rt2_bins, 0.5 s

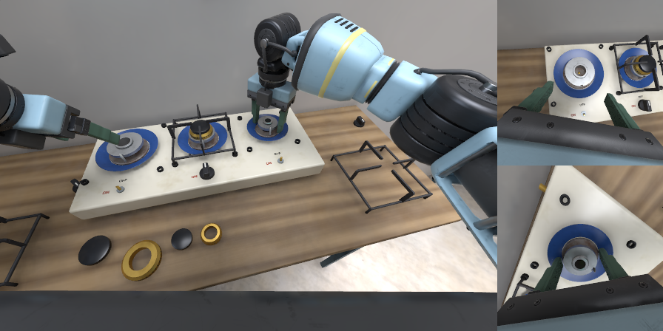R 618 -53 83, -2 1 -100, -54 -84 0, 68. L 467 319 171, 50 -4 -87, -9 -100 -1, 96. Base. Head 0 52. Camera 201 0 420, 62 0 -79, 0 -100 0

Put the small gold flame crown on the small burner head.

0 126 129 148 127 127 132 97 128 128 128 128 128 128 32 128 128 128 128 128
